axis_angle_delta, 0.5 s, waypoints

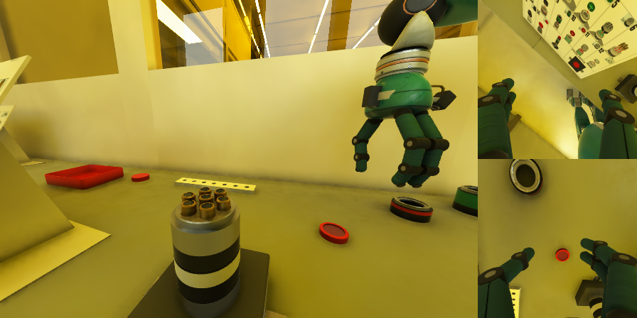R 332 -366 114, -5 9 -99, -91 41 8, 71, tips 0 -45 145, 12 44 147, -12 44 147. L 361 329 308, 24 0 -97, 0 -100 0, 126, tips 0 75 145, 12 -74 147, -12 -74 147. Base. Camera 191 -38 191, 89 -39 -22, -40 -91 0

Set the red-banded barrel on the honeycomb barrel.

right position: -0.6 -13.0 -3.8; rotation: -0.56 -0.24 -0.79 9.4; gripper: 7.1; thumb: 0.0 0.0 0.1; index: 0.0 0.0 0.0; middle: 0.0 0.0 0.0
left position: 0.0 0.0 0.0
base: 0.0 0.0 0.0
